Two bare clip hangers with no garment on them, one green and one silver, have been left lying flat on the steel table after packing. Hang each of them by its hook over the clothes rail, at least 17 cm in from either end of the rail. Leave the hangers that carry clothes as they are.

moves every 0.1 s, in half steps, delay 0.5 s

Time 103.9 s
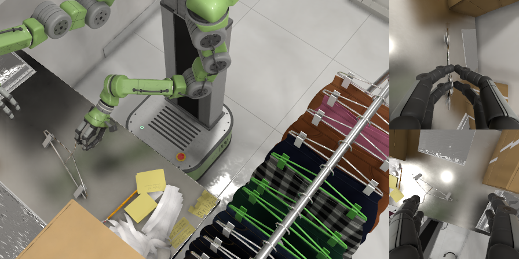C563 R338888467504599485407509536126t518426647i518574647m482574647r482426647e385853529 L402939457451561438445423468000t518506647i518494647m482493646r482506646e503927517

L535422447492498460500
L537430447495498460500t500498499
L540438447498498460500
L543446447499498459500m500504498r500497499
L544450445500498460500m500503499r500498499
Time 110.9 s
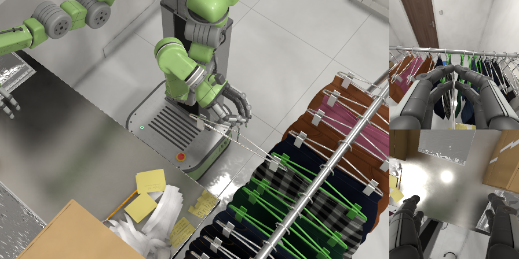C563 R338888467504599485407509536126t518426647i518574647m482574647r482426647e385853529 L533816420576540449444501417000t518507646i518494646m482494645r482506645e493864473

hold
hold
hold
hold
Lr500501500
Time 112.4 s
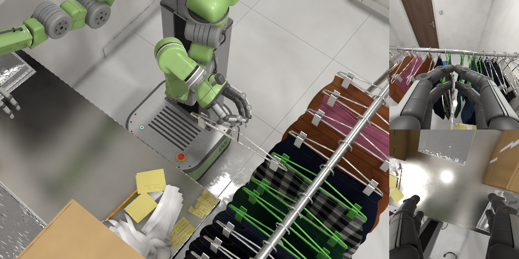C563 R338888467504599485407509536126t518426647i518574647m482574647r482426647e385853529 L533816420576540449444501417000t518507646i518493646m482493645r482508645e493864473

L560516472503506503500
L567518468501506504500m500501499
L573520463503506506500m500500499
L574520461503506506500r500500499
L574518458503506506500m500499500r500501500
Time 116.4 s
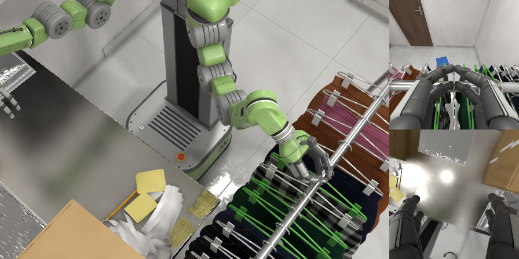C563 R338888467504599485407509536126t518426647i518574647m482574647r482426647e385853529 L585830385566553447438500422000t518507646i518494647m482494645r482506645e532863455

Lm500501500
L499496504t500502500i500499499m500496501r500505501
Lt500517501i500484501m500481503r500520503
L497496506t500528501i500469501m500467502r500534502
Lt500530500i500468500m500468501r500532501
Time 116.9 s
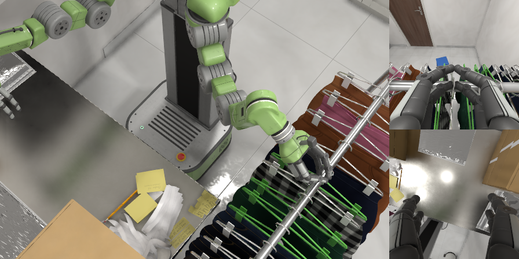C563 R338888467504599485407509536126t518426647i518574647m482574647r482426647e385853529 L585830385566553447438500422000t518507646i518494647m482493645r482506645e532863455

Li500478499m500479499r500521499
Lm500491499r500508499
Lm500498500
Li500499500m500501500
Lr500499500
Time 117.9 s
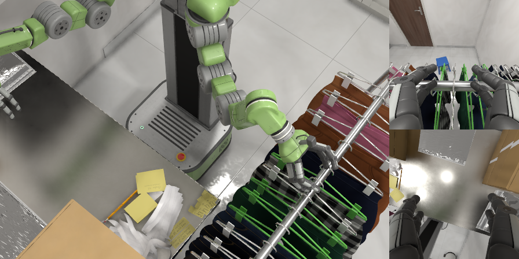C563 R338888467504599485407509536126t518426647i518574647m482574647r482426647e385853529 L585830385566553447438500422066t518541646i518459647m482457647r482543647e531863456

L441486546
L433484552499500499500r500499500
L426482553499500496500m500501500
L420480553499500496500
L416478551497500497500
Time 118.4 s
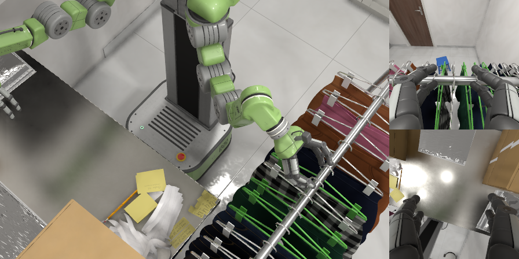C563 R338887467504599485407509536126t518426647i518574647m482574647r482426647e385853529 L581830388566553447437500422066t518541647i518459647m482458647r482542647e529864457

L417478550497500497500
L427480546e446496519
L440484539499498499500e453498509
L454488531499498499500e462500509
L466490522e470498504
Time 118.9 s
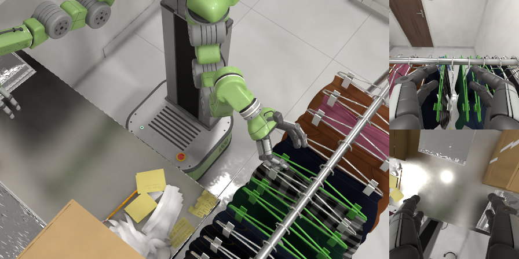C563 R338888467504599485407509536126t518426647i518574647m482574647r482426647e385853529 L563826400567550446437500422065t518540647i518459647m482459647r482541647e517865463

L480494514
L493496507500500500500
hold
hold
hold
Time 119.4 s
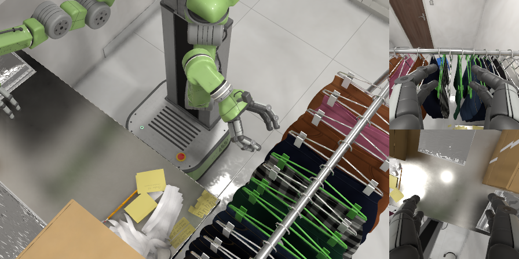C563 R338888467504599485407509536126t518426647i518574647m482574647r482426647e385853529 L546821411569547445437500422065t518540647i518460647m482459647r482541647e505865468

hold
hold
L501500504
hold
hold
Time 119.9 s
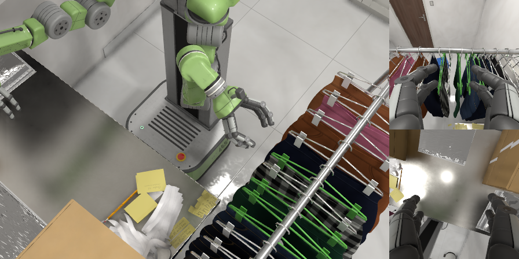C563 R338887467504599485407509536126t518426647i518574647m482574647r482426647e385853529 L543821412569547445437500422065t518540647i518460647m482459647r482541647e503865468

hold
hold
hold
hold
hold
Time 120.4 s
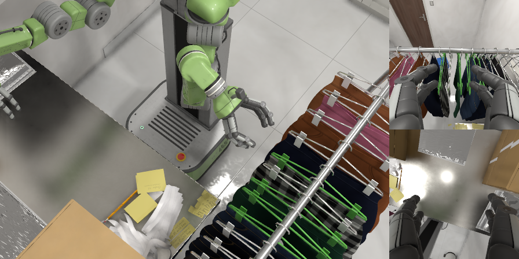C563 R338888467504599485407509536126t518426647i518574647m482574647r482426647e385853529 L543821412569547445437500422065t518540647i518460647m482459647r482541647e503865468

hold
hold
hold
hold
hold
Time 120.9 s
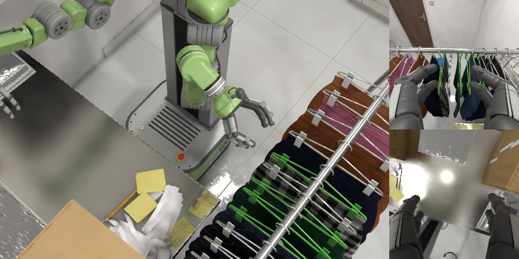C563 R338888467504599485407509536126t518426647i518574647m482574647r482426647e385853529 L543821412569547445437500422065t518540647i518460647m482459647r482541647e503865468

hold
hold
hold
hold
hold
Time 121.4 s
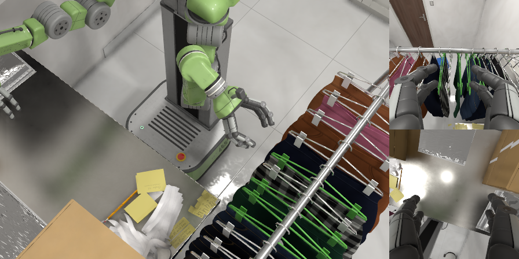C563 R338888467504599485407509536126t518426647i518574647m482574647r482426647e385853529 L543821412569547445437500422065t518540647i518460647m482459647r482541647e503865468

done
